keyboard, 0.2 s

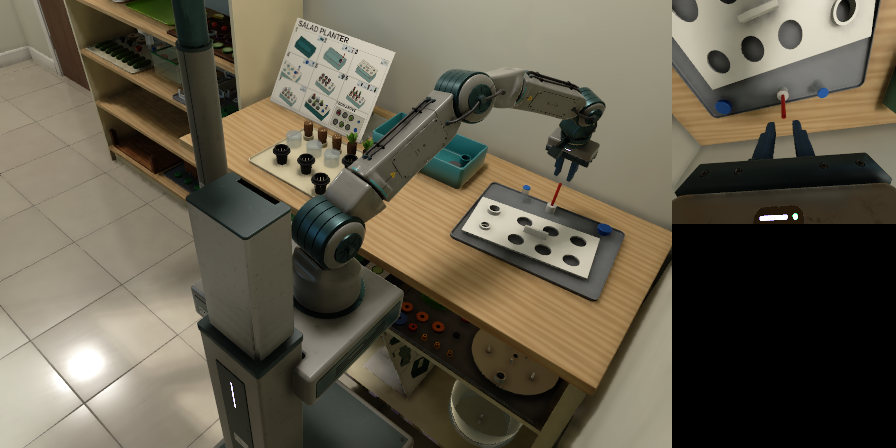R 629 767 1112, 18 96 20, -72 -1 69, 24. Base. Camera 906, 2 66 75, 100 -4 0

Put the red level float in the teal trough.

> f18
